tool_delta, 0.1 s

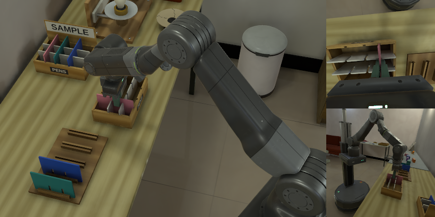R -145 1050 965, 0 100 0, -25 0 -97, 3. Base. Camera 1119, 0 75 67, 100 -1 0

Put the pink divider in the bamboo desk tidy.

R500500502500500500528 B500500500
